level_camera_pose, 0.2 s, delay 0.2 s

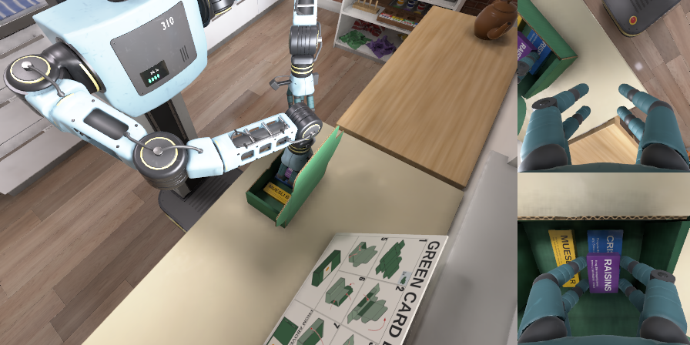R 75 649 395, -1 100 0, 61 0 79, 41, tips 18 -29 131, 19 28 131, -19 28 131, -19 -28 131. L 100 590 587, 3 99 -14, -20 14 97, 39, tips 19 28 131, 19 -28 131, -19 -27 131, -19 28 131. Base. Camera 1443, -4 85 53, 100 5 0
R519662349499600500561500579041t500500500i500500500m500500500r500500500 L525648397503599486480514597039t500500500i500500500m500500500r500500500 B500500500

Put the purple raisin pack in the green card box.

R519667349500600500562500579037t500501500i500499500m500499500r500501500
